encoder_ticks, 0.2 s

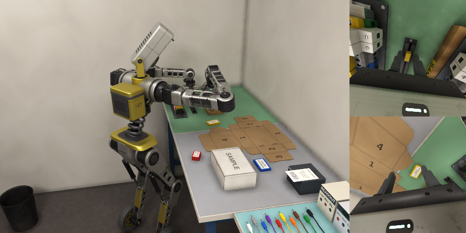R joints 93 80 -75 131 -78 103 40, 307 -304 174, 0 0 -100, -21 98 0, 69. L joints 82 10 -89 59 84 -86 -80, 546 49 30, 0 0 -100, 77 -63 0, 29. Torso joints 400. Base. Camera -1045 -1226 896, 67 60 -44, 66 -75 -4
3102,2960,1198,3533,1164,3222,2502,69,2981,2158,1034,2715,2998,1072,1135,29,400,0,0,2048

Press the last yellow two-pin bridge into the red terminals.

3102,2960,1198,3533,1164,3222,2502,69,2981,2158,1035,2714,2998,1072,1134,0,400,0,0,2048
